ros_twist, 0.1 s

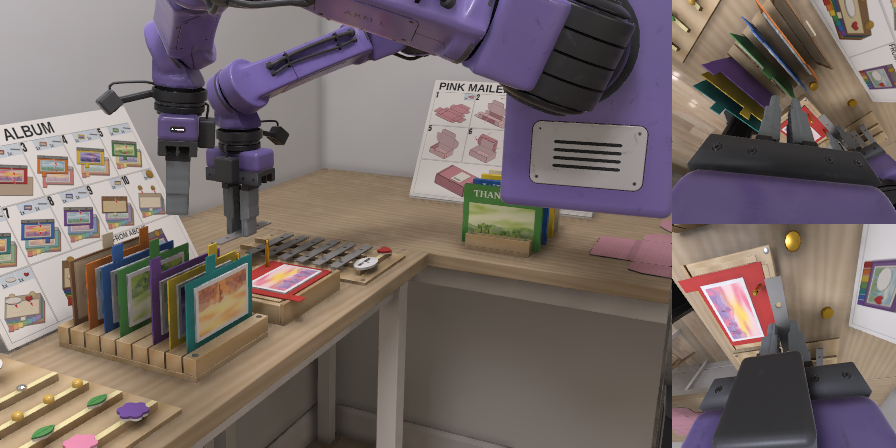R 562 -70 74, 0 -1 -100, 99 -10 0, 17. L 560 107 151, 8 0 -100, 51 -86 4, 15. Base. Camera -8 974 400, 35 -90 -26, -93 -37 1

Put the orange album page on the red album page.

right_twist: {linear: {x: -0.005, y: 0.018, z: -0.017}, angular: {x: 0.00, y: 0.00, z: 0.00}}
right_gripper: {position: 0.000}
left_twist: {linear: {x: 0.107, y: 0.006, z: 0.007}, angular: {x: 0.00, y: 0.03, z: 1.57}}
left_gripper: {position: 0.015}
cmd_vel: {linear: {x: 0.000, y: 0.000}, angular: {z: 0.00}}
